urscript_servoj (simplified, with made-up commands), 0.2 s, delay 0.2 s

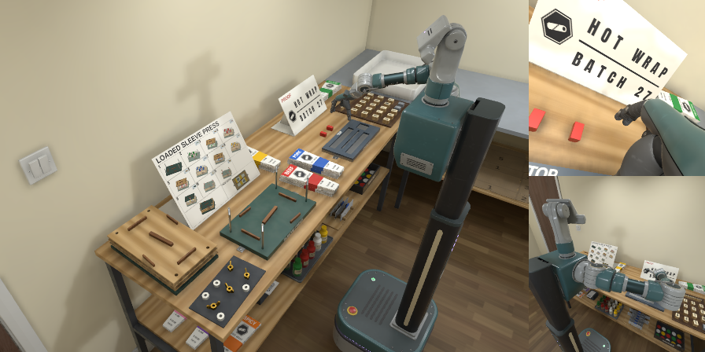R joints 71 76 -90 93 -123 44 -133, 557 -426 83, -1 0 -100, 97 -24 -1, 94, tips 15 -8 124, 24 101 126, 6 102 125, -10 40 66, -22 39 59. Torso joints 712. Base. Camera -203 1206 1062, 48 -63 -61, -80 -60 0
servoj([1.2458, 1.3242, -1.5690, 1.6284, -2.1477, 0.7627, -2.3173])
rq_move(5)
set_thumb([0.015, -0.008, 0.124])
set_index([0.024, 0.101, 0.126])
set_middle([0.006, 0.102, 0.125])
set_ring([-0.010, 0.040, 0.066])
set_little([-0.022, 0.039, 0.059])
set_torso([0.712])
set_base([0.000, 0.000, 0.0000])

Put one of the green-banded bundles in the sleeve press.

set_middle([0.006, 0.101, 0.125])
set_little([-0.021, 0.039, 0.059])
set_base([-0.013, -0.081, 0.0583])
